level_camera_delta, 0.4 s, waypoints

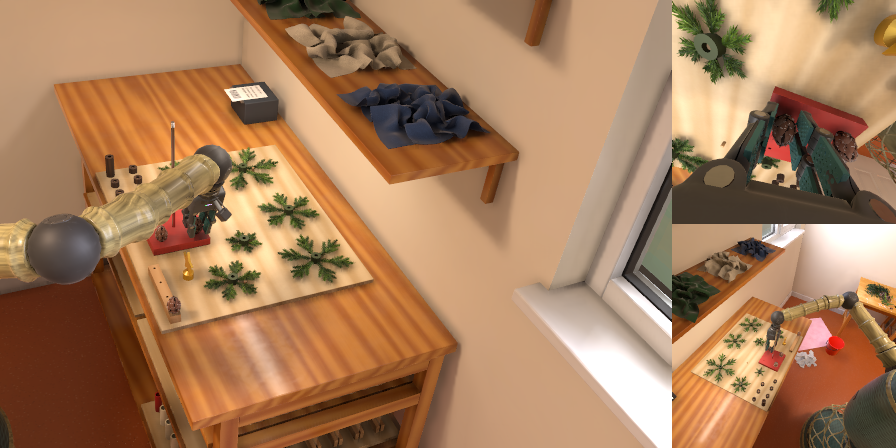R -196 1198 1512, -17 95 28, -86 0 -50, 28. Camera 2084, 7 61 79, 99 -12 0

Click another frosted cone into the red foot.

R500510500500500500473
